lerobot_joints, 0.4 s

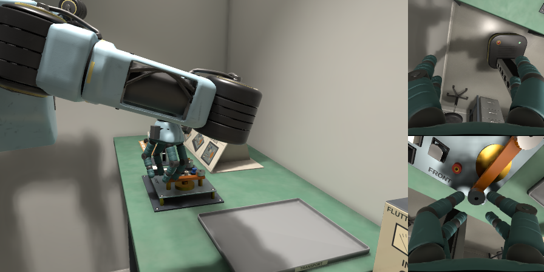R joints 71 25 -84 108 -99 97 -26, 360 -41 78, -14 -5 -99, 32 -95 1, 31, tips 19 -24 131, 19 23 131, -19 24 131, -19 -23 131. L joints 118 103 -88 133 -73 116 -56, 281 382 273, 0 0 -100, 0 -100 0, 112, tips 19 66 131, 19 -66 131, -19 -66 131, -19 66 131. Torso joints 681. Base. Camera 11 -693 373, 57 78 -26, 81 -58 2
{"right_j1.pos": 71.1, "right_j2.pos": 25.1, "right_j3.pos": -83.9, "right_j4.pos": 108.0, "right_j5.pos": -99.4, "right_j6.pos": 97.4, "right_j7.pos": -26.4, "right_grip.pos": 28, "right_thumb_x.pos": 19.0, "right_thumb_y.pos": -24.0, "right_thumb_z.pos": 130.8, "right_index_x.pos": 18.6, "right_index_y.pos": 23.4, "right_index_z.pos": 130.8, "right_middle_x.pos": -18.6, "right_middle_y.pos": 23.5, "right_middle_z.pos": 131.1, "right_ring_x.pos": -18.6, "right_ring_y.pos": -23.3, "right_ring_z.pos": 131.4, "left_j1.pos": 118.3, "left_j2.pos": 102.8, "left_j3.pos": -87.6, "left_j4.pos": 133.1, "left_j5.pos": -73.0, "left_j6.pos": 115.9, "left_j7.pos": -55.9, "left_grip.pos": 100, "left_thumb_x.pos": 18.6, "left_thumb_y.pos": 66.1, "left_thumb_z.pos": 131.0, "left_index_x.pos": 18.6, "left_index_y.pos": -66.1, "left_index_z.pos": 131.0, "left_middle_x.pos": -18.6, "left_middle_y.pos": -66.1, "left_middle_z.pos": 131.0, "left_ring_x.pos": -18.6, "left_ring_y.pos": 66.1, "left_ring_z.pos": 131.0, "t1.pos": 680.9, "forward.pos": 0.0, "left.pos": 0.0, "turn_left.pos": 0.0}

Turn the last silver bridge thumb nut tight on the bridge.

{"right_j1.pos": 76.3, "right_j2.pos": 26.1, "right_j3.pos": -89.8, "right_j4.pos": 111.2, "right_j5.pos": -103.4, "right_j6.pos": 95.3, "right_j7.pos": -85.8, "right_grip.pos": 28, "right_thumb_x.pos": 19.0, "right_thumb_y.pos": -23.9, "right_thumb_z.pos": 130.9, "right_index_x.pos": 18.6, "right_index_y.pos": 23.7, "right_index_z.pos": 130.8, "right_middle_x.pos": -18.6, "right_middle_y.pos": 23.1, "right_middle_z.pos": 131.6, "right_ring_x.pos": -18.6, "right_ring_y.pos": -23.4, "right_ring_z.pos": 131.4, "left_j1.pos": 118.3, "left_j2.pos": 102.8, "left_j3.pos": -87.6, "left_j4.pos": 133.1, "left_j5.pos": -73.0, "left_j6.pos": 115.9, "left_j7.pos": -55.9, "left_grip.pos": 100, "left_thumb_x.pos": 18.6, "left_thumb_y.pos": 66.1, "left_thumb_z.pos": 131.0, "left_index_x.pos": 18.6, "left_index_y.pos": -66.1, "left_index_z.pos": 131.0, "left_middle_x.pos": -18.6, "left_middle_y.pos": -66.1, "left_middle_z.pos": 131.0, "left_ring_x.pos": -18.6, "left_ring_y.pos": 66.1, "left_ring_z.pos": 131.0, "t1.pos": 680.9, "forward.pos": -0.1, "left.pos": 0.0, "turn_left.pos": 0.0}
